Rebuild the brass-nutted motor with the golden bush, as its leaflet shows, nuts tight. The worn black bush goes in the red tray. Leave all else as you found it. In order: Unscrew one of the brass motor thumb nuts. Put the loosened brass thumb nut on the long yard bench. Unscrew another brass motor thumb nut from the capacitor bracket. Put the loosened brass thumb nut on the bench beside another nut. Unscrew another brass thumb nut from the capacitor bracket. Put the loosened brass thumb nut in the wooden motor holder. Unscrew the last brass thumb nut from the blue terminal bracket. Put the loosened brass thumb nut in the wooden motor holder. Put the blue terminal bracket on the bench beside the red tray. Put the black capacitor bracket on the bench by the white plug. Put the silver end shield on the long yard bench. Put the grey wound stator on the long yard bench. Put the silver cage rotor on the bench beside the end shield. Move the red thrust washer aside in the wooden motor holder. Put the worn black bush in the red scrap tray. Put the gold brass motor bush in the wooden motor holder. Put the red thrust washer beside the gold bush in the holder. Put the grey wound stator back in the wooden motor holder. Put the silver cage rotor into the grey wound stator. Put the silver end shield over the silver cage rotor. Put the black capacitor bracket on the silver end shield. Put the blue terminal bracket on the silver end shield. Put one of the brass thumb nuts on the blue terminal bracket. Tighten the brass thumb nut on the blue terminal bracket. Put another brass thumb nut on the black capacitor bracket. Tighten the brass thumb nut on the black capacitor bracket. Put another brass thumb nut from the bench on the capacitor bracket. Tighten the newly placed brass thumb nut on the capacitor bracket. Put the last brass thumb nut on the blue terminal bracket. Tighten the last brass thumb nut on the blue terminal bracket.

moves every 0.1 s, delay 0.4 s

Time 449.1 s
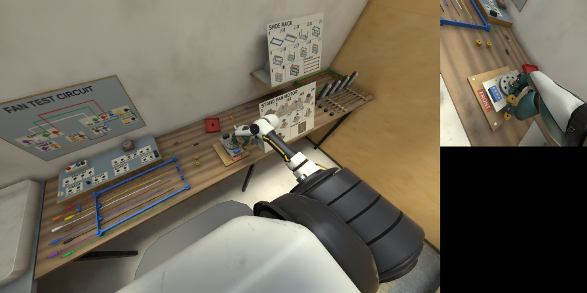C555 R529668369500600500412500548024t515528624i524566625m507567625r490540566l479539559e584618287 E471555

R499501499500534500500t502522492i498490496m499490495r500501498l500500498
R499501498500546500500t503527489i498488495m499487494r500500497l501500497
R499501499500550499500r500500497
R498500500500551499500t504526489i498486495m500486494r500500497l501501497
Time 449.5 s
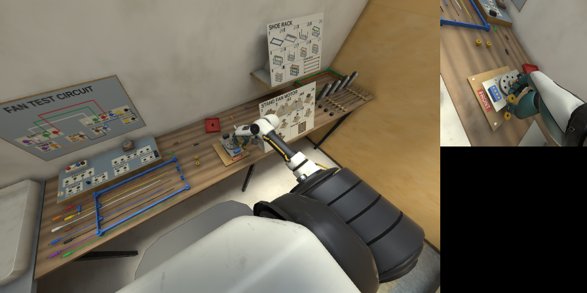C555 R529669370500600500412500548017t515531624i524563625m507563626r490540566l479539559e584618287 E471555

R498500500500554499500t504524490r500500497
R499500500501558499500t503522491i498488496m500488495r500500497l500500498
R499501500500561499500t503519493i498491497m499491496r500500497l500500498
R498501500500563499500t503516495i498493498m499493497l500500498
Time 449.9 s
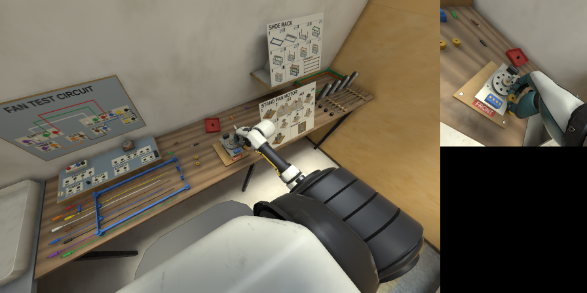C555 R529669369499600499451500587012t515535623i524561625m506562625r490540563l479539557e577626277 E471555

R498501500500562498500t502512496i498494498m499494498r500501498l500501498
R499501500500563498500t502510497i498495499m500496499r500501498l500501498
R499501500499563499500t502509498i498496499
R499500500499562499500t502509497r500501499l500501499
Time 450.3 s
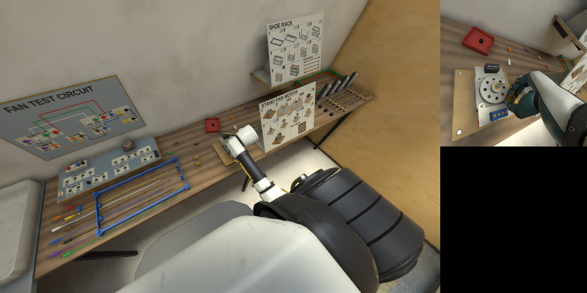C555 R529669370498600500526501597012t515534623i525561625m507561625r490540560l479540554e554635272 E471555

R500500500499546499500
R500500499499523499500t502509497m500496498r499501499
R500500499r499501499
Rt502511497i499495498r499502499
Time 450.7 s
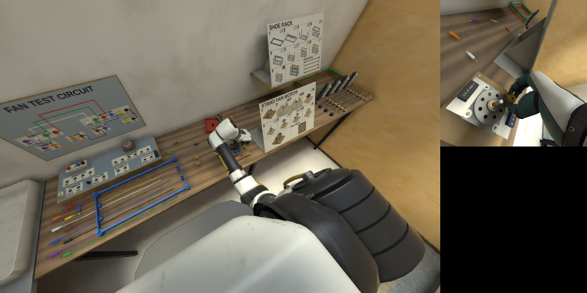C555 R529669370499600501594501534014t515533624i524561625m506562625r490541557l479541551e530631287 E471555

Rt502515495i499493497m500494497
Rt502511497i499495498m500496498r500501500
R500500499500499500500t500502500i500499500m500499500r500499500
R500500499500491500500t500498500i500502500m500502500
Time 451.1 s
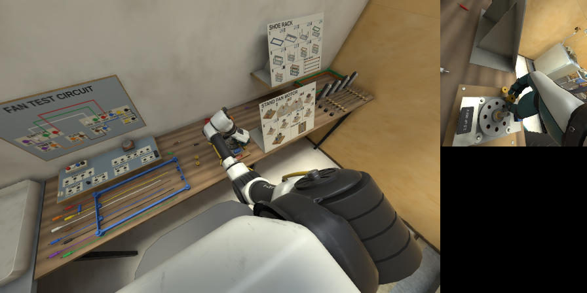C555 R529669370500600500600500503014t515533624i524561625m506562625r490542556l478542551e527629292 E471555

R500500499500470500500t500497500i500503500m500503500
R500500499500450500500m500503500
R500499498501439500500
R500498498501437501500
R500499498501437501500t500499500i500501500r500499502l500499501
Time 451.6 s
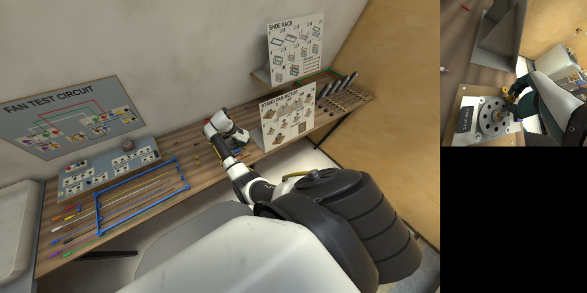C555 R529669370500600500600500507016t515531624i524562625m506562625r490542556l478542551e527629291 E471555

R500500499501437500500m500501500r501497503l501497503
R499501500501438500500r500499506l501498505
R499501500500439501500t500499500i500501500l500500504
R499501499500443501500i500501501r500500503l500500503
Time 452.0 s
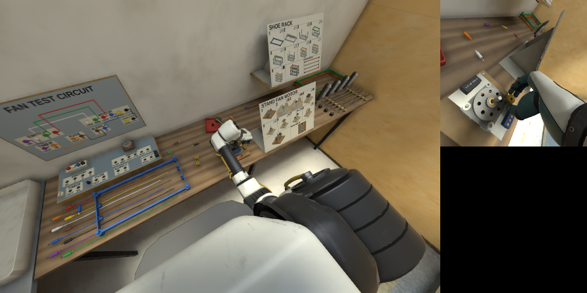C555 R529668370500600499568501573020t515530624i524564625m506565625r490542556l478542551e539636277 E471555

R499501499500446501500r500500502
R499501499500448502500r500500502l500500502
R499501500499450502500t500499501r500500502l500500502
R499500501499455502500r500500502
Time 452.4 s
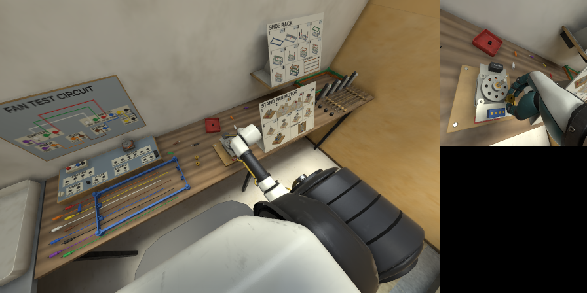C555 R530668370501600500480501598022t515529624i524565625m506566625r490540562l478540556e570630275 E471555

R499500501500471501500r500500502l501500501
R499500500500488501500l501500501
hold
hold
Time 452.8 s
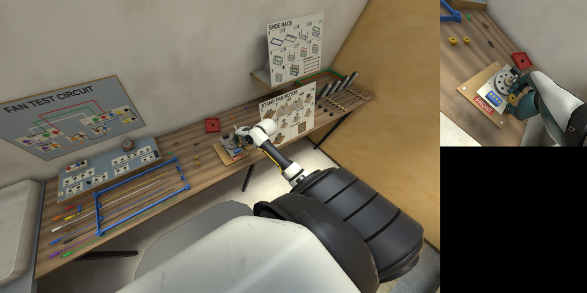C555 R529669369501600500427501568023t515528624i524566626m506566625r490540564l478539558e582622282 E471555

R499500500t500502500i500498500
R499500500500501500500t500505500i500495500m500496501
R499501500500504500500
R499501499500520500500t500505499i500497499m500499500
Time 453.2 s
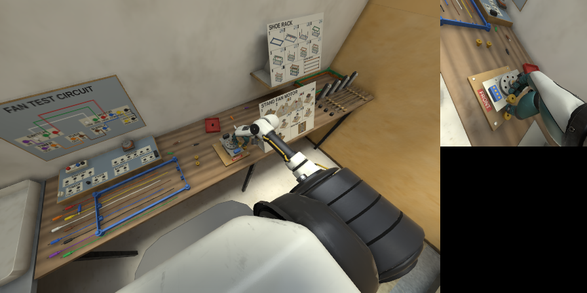C555 R529669369500600500412500548024t515527625i524566626m506566625r490540566l479539559e584618287 E471555

R499501499500536500500t500501499m500498499
R499501498500547500500t500501499
R499501499500550499500m500497500
R499501499500552499500t501505499i499498500m500497499
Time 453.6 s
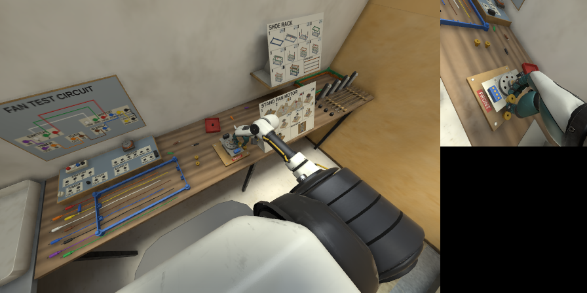C555 R529669370500600500414500552017t515531625i524562626m506563626r490540566l479539559e584618287 E471555

R499501500501556499500t502514496i498493498m500493497r500500497l500500498
R499501500500559499500t503522492i498489496m500489495
R499501500500561499500t502520493m500491496r500500497l501500497
R499501500500562498500t501518494i498490497r500500497
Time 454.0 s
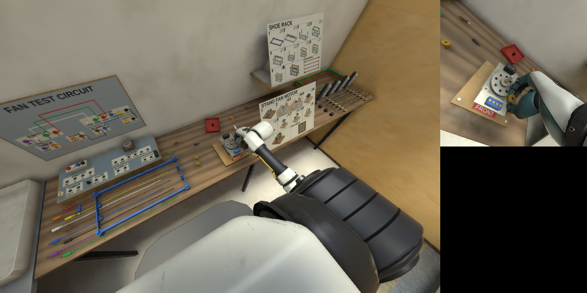C555 R529669370499600499461501592016t515532624i524562625m506563626r490540566l479539559e577626277 E471555

R499501500500563498500t501516495i498492498m499494498r500500497l501501498
R499501500499563498500t501515495i498493498m499495498r500500497l500500498
R499501500499563499500t501512496i499495498m500496498r500500497l500500498
R499501500500561499500t500509498i499496499m500497499l500500498
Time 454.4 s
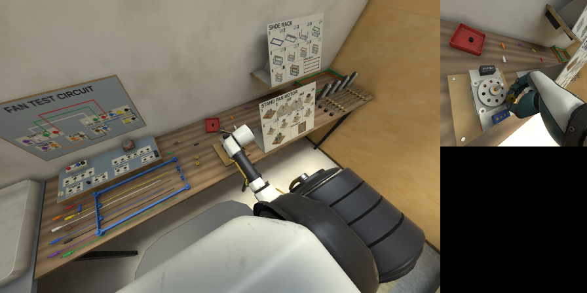C555 R529669370498600500540501592012t515534624i524561625m507561625r490540563l479539557e552635272 E471555

R500500499500542499500t500507498i499497499m500498499r500501497l500501498
R500500499l500501498
Rt501506498
R500500499500500500500m500498499r499502499l500501499
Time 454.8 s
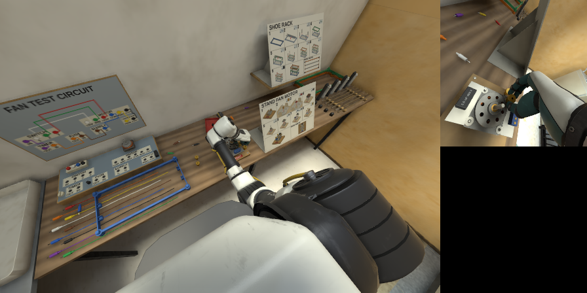C555 R529669370499600501598501519013t515533624i524561625m506562625r490540559l479540554e529631288 E471555

Rt501508498
Rt501511497i499495499m500497499
Rt500506498i500497499m500498499
R500500499500498500500t500501500i500499500m500499500r500499500
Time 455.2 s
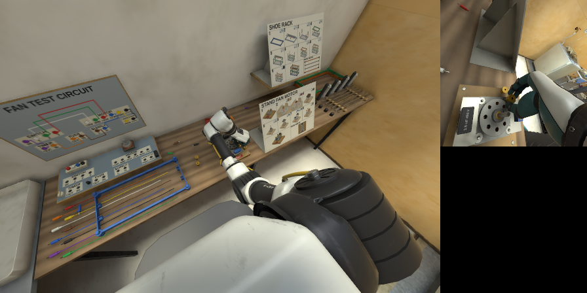C555 R529669370500600500600500503014t515533624i524562625m506562625r490541557l479541552e527629292 E471555

R500500499500487500500t500497500i500502500m500502500
R500500499500465501500t500496500i500504500m500504500
R500500498500447501500
R500499498500439500500i500502500
R500498499501437500500t500499500r500500503l500499501
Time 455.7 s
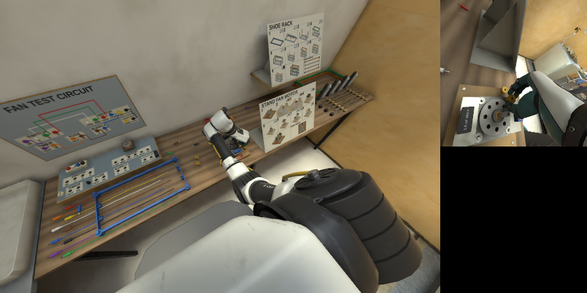C555 R529669370500600500600500505015t515532624i524562625m506562625r490542557l478541551e527629292 E471555

R500499499501436500500i500501500r500499504l501498506
R500500499501437501500t500499500r500499507
R499500499501438501500l500499503
R499501500500440501500r500500504l500500502
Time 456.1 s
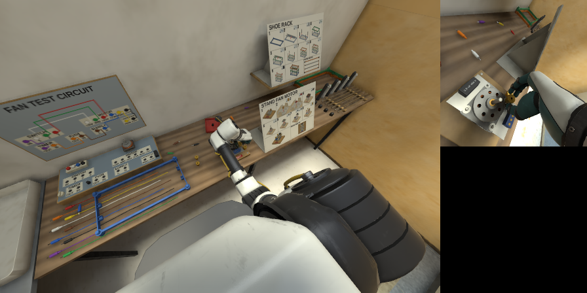C555 R529668370500600499573501568022t515529624i524565625m506566625r490541557l478541552e536635280 E471555

R499501499500443501500l500500502
R499501500500446502500
R499501500500448502500r500500501
R499501500500450502500
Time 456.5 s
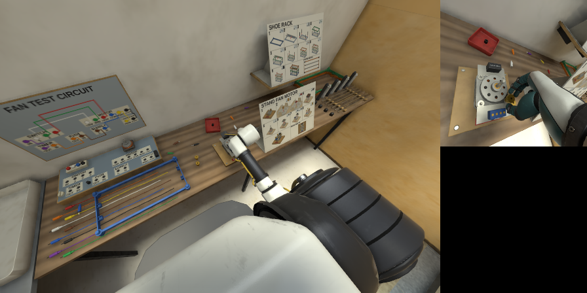C555 R529668370501600499496501600023t515528624i524566625m506566625r490540564l478539557e559634272 E471555

R498500500500458502500l501500501
R499499500500475502500
hold
hold
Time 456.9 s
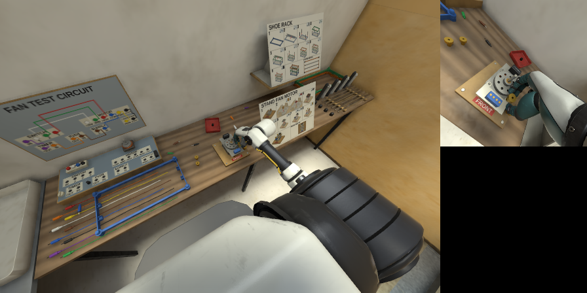C555 R529669369501600500430501572023t515528624i524566625m506566625r490540565l478539559e580624280 E471555

R499500500
Rt500502500i499497500m500497500
R499501500500501500500t500503500i499495500m500496500
R499501500500503499500m500496500
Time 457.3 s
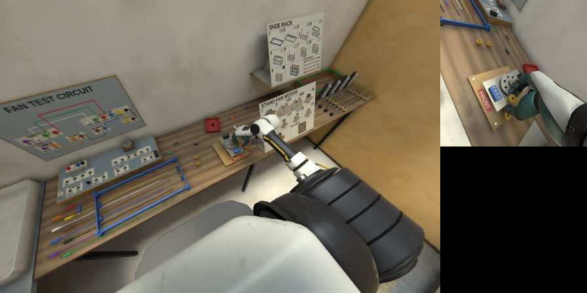C555 R529669369500600500412500547023t515528624i524566625m506566625r490540566l479539560e584618287 E471555

R499501499500516499500t500501500i500499500m500499500
R499501499500533499500t502514496i499494498m500493497r500500499l500500499
R499501498500545500500t503526490i498488495m500488494r500500497l500500497
R499501499500550500500t504531486i498484494m499484492
R499501500500552500500t504528487m499485493r500500497l501500497
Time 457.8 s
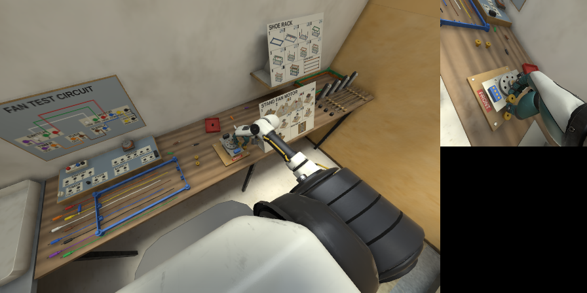C555 R529669370500600500413500549018t515530624i523563625m506563625r490540566l479539560e584618287 E471555

R498500500501554499500t504528487i497483494m499484493r500500497l501501498
R498500500501558499500t503525489i497485494m500487494l501501498
R499500500500560499500t502521492i497488496m500490496r500500497l500500498
R499500500499562499500t501517494i498490497m501492497l500500498
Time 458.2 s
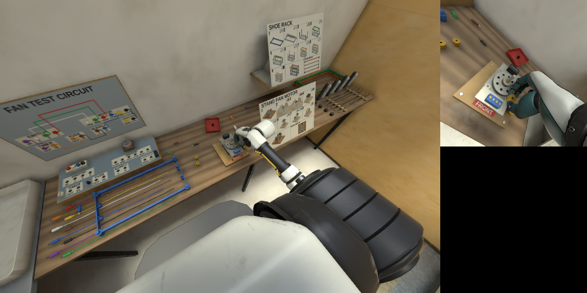C555 R529669369499600499450501587012t515535623i524562625m506562624r490540563l479539557e577626277 E471555

R499501500499563498500t501512496i498493498m501495498r500501497l500500498
R499501500500564498500t500508498i498495499m500497499l500501498
R499501500500563499500t500505499i499497499m500498500r500501498l500501498
R499501500500562499500t500504499m500499500r500501498
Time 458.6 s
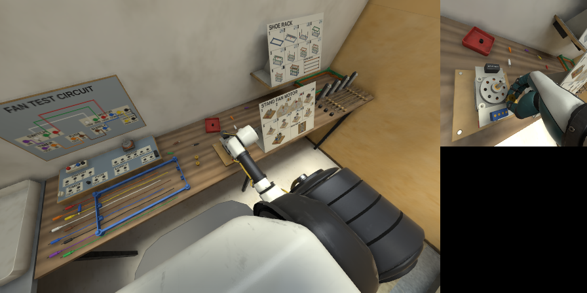C555 R529669369498600500525500597011t516534623i524561625m505560624r490540560l479540555e554635272 E471555

R499500500499546499500l500501499
R499500499499523499500r499502499
R500500499t501506498m500497499
Rt501509497i499495498m500496498
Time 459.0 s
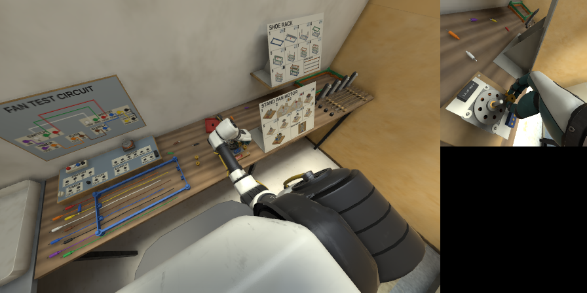C555 R529669370499600501590501543014t515533624i524561625m506561625r490541558l479541552e533633283 E471555

Rt501511497i498494498m500495498
Rt501507498i499496499m500497499
R500500499500499500500t500501500i500499500m500499500
R500500499500491500500t500498500i500502500m500502500
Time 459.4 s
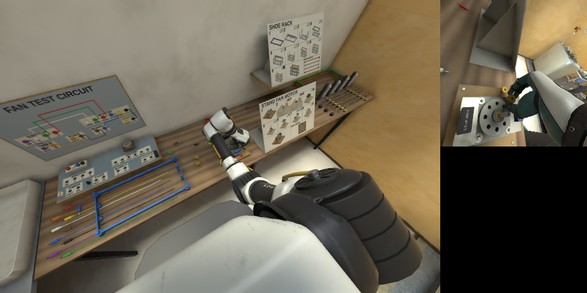C555 R529669370500600500600500503014t515532624i524561625m506562625r490543556l478542551e527629292 E471555

R500500499500470500500t500496500i500504500m500504500
R500500499501450501500
R500499498501440501500i500502500
R500498498501437500500i500501500m500502500r500499502l500499501
R500499499501436500500r500500504l501498505
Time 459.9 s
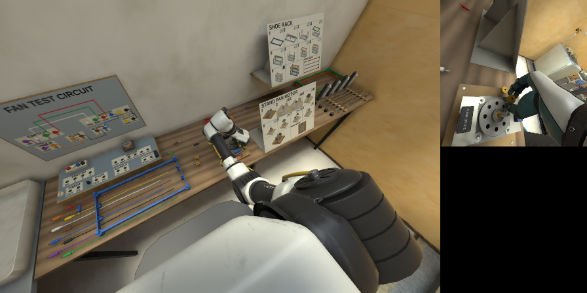C555 R529669370500600500600500507015t515531624i524562625m506562625r489543556l478542551e527629291 E471555

R500500500501436500500t500499501r500499504l500499504
R499500500501438501500r501497504l500499503
R499501499500440501500r501498504l500500502
R499501499500443501500t500499500r500499505
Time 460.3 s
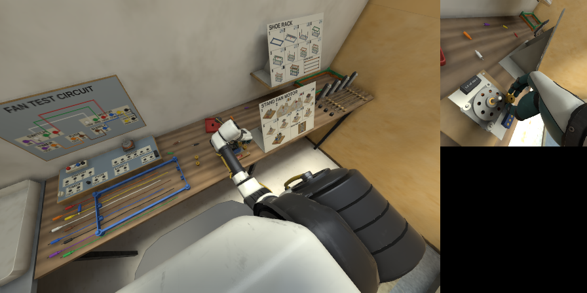C555 R529668370500600499560501580022t515529624i524565625m506566625r490542557l478541552e545636274 E471555

R499502499500445501500l501500502
R499501500500447502500
R499501500499450502500l500500502
R499500501500456502500
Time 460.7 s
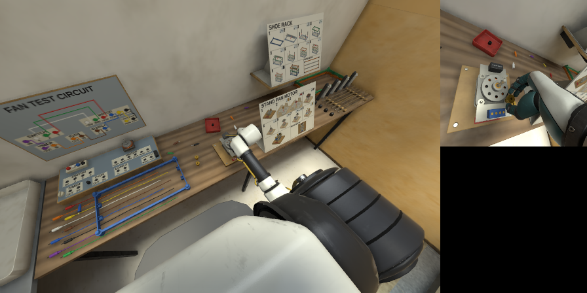C555 R529668370501600500490500600023t515528624i524566625m506567625r490540562l478540556e564633273 E471555

R499500500500472501500
R499499500500488501500
hold
Rl501499501
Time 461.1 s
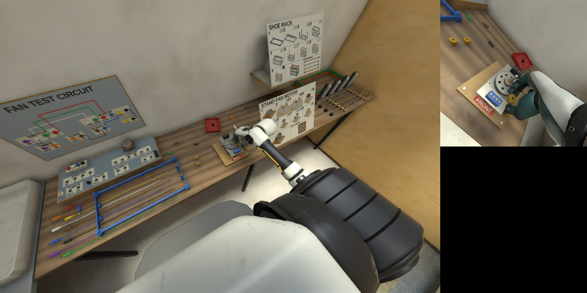C555 R529669369501600500427501568024t515527624i524566625m506567625r490540566l479540558e582622282 E471555

Rt500501500m500499500
R500501500t500505499i499498500m500497499
R500501500500501500500t502522493i498490497m500490496r500500498l500500498
R499501499500513500500t500507498i499497499m500497499r501500500l500500499
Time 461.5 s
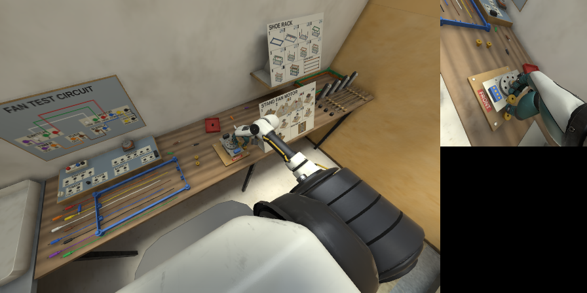C555 R529669369500600500412500548024t515527624i524566625m506567625r490540566l478540559e584618287 E471555

R499501499500530500500t502522492i499489497m499489496r500500498l500501498
R498501499500544500500t505537480i497481492m499481491r500500497l501501498
R498501499500550499500t507543474i497477490m499477488
R498501500500552499500t507541475i496477490r500500497l501500498
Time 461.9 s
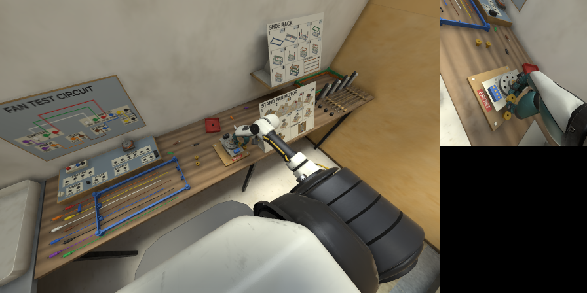C555 R529669370500600500415500553014t515534623i523563624m506563624r490540565l479539558e584619286 E471555

R498500500500554499500t506538479i495480492m499481491r500500497l500500498
R498500501501557499500t506532484i495484494m501486494l500500498
R499501501500560499500t503525489i501485495m503492497r500500497l500500498
R499501501500562499500t500518493i500489496m504497498l500501498
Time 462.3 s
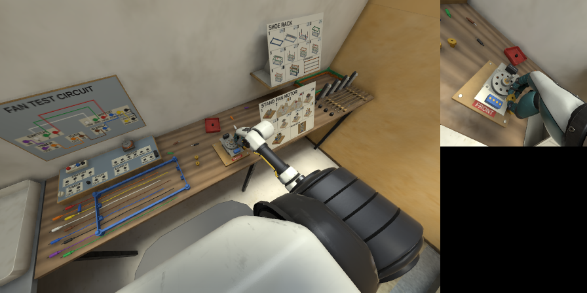C555 R529669369500600499455501589009t514536622i527560624m505560623r490540562l479540556e578625278 E471555

R498501501500563498500t499512496i498492498m502499499r500501497l500501498
R498501501499563498500t498508498i498495499m501500500l500501498
R499501501499564499500t499505498i498497499m501500500
R500501501499563499500t500504499i499497499m501500500r500501499l500501499
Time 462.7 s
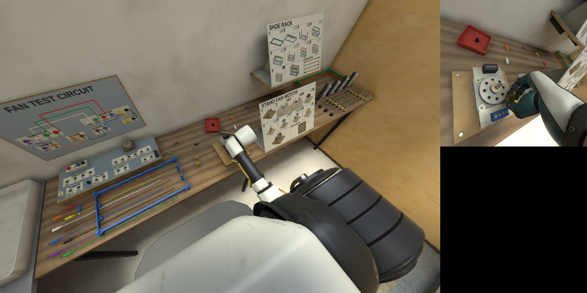C555 R529669369498600500532501595010t517535623i524562625m505559624r490540559l479540554e555635272 E471555

R500501500499551498500
R500500499499528498500t502510497i499496498m500497499r499502500
Rt504518494i498492497m500493497
Rt504520493i498491497m500492497
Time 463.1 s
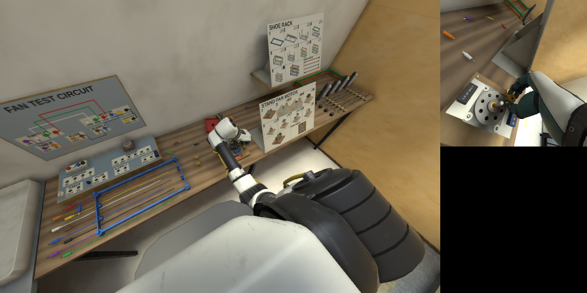C555 R529669370498600501593501538013t514533623i524562625m506561624r490541557l478541551e534634282 E471555

Rt504523491i498489497m500491496
Rt503518494i498492498m500494498
R500500499500499500500t501506498i499497499m500498499
R500500499500495500500t500499500i500501500m500501500
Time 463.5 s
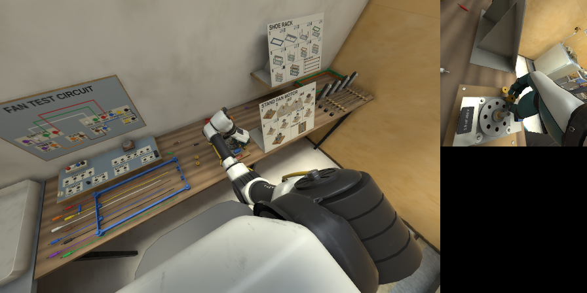C555 R529669370500600501600500503013t514533623i524561624m506561624r490543557l478542551e527629292 E471555

R500500499499475501500t500497500i500503500m500503500
R500500499499453501500
R500499499500440500500
R500499498501437500500i500499500
R500499499501437500500
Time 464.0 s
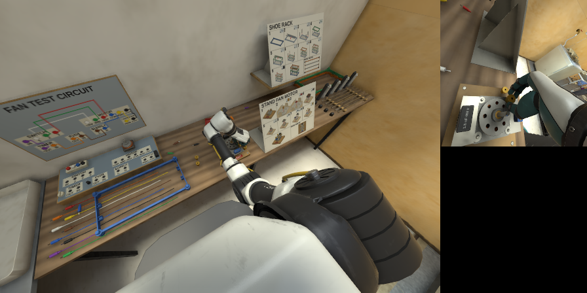C555 R529669370500600501600500509015t514532624i524563625m506562624r490543557l478542551e527629291 E471555

R500500499501437500500
R500501499500438501500
R500501499500439501500
R499501499500442501500
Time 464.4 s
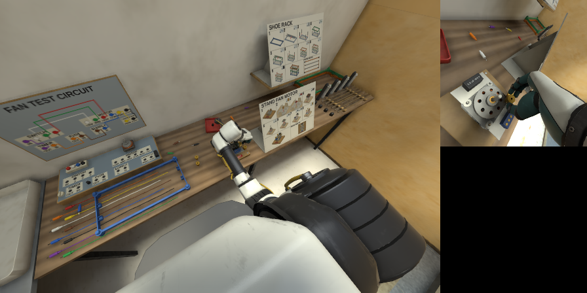C555 R529668370500600499555501584019t514530624i524564625m506564624r490543557l478542551e544636275 E471555

R499502499500445501500i500499499
R499502499500448502500
R500502500499450502500
R500501500499453501500
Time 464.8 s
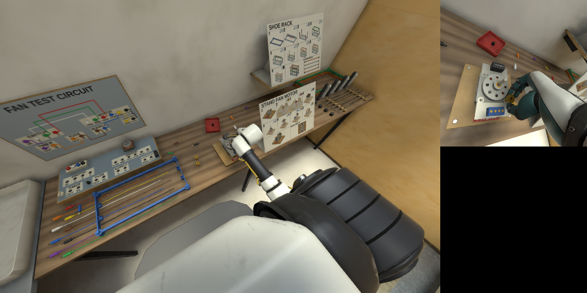C555 R529668370501600500484501599019t514530624i524564625m506564624r490543557l478542551e563633273 E471555

R499500500500468501500
R499500500500485502500
hold
hold
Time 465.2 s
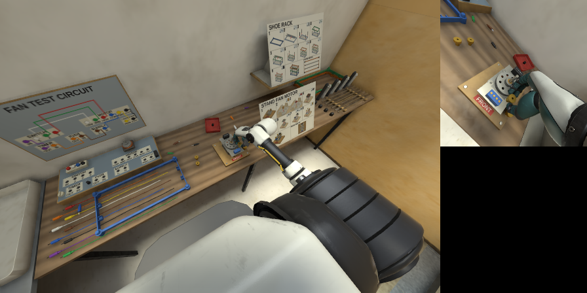C555 R529669370501600500424501565019t514530624i524564624m506564625r490543557l478542551e581622281 E471555

hold
R499500500500501500500t501499501i500503501m500501501r500497509l501497508
R499500499500505499500t502511497i499497499m500495498r500498508l501497507
R499501499499520499500t504529489i498487496m499486494r500499504l501499504
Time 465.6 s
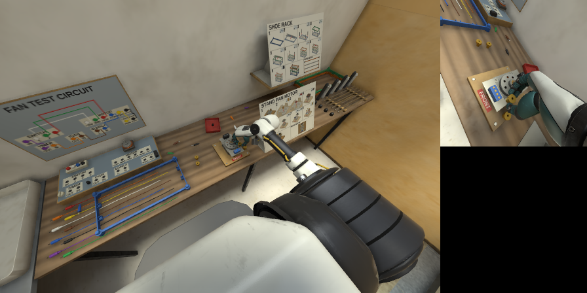C555 R529669370499600500412499547019t514530624i524563624m506564625r490543557l478542551e584618287 E471555

R499502499499536500500t506543476i497478491m499478489r500501498l500501498
R498501499500546500500t507543474i497477491m499478489l501500497
R498501499501550499500t507542475r500500497l501500498
R498501499501553499500t508538479i495483493m497480490r500500497l500501498
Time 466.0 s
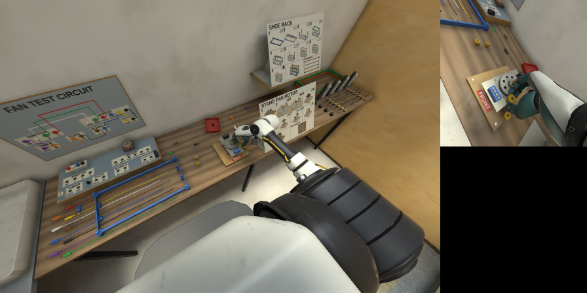C555 R529669370500600500415500552015t515533623i523563624m506563624r490540564l479539558e584618287 E471555

R498500500501556499500t509531484i493488495m500485493l500500498
R498501501500559499500t509524489i493492496m500489495r500501497l500500498
R498501501500561499500t507517494i495494498m498492497l500501498
R498501501500562499500t505509497i497496499m500497499r500501497l500501498
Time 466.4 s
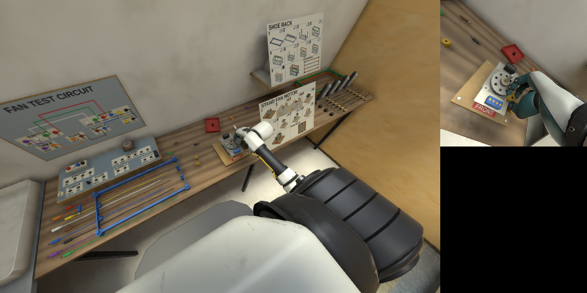C555 R529669369499600499461501592007t511537622i528557623m505561624r490541561l479540555e576626277 E471555

R498501501500564499500t502505499i498497499m501500500
R498501501500564499500t500504499i499497499m501502501r500501498l500501499
R499501501500564498500t500505499i499496499r500501499
R499501501499561498500t501512496i499494498m500498499r500501500
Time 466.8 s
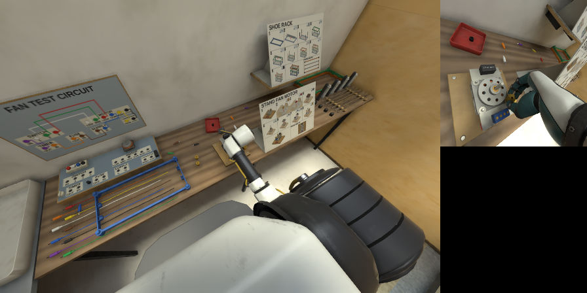C555 R529669370498600500549501587011t517535623i524563625m505559624r490542557l478541552e546636274 E471555

R499500500499542499500t503519493i498491497m500493497
R500500500499519499500t503520493i498491497m500492497
Rt504522491i498489496m500491496
Rm500491496
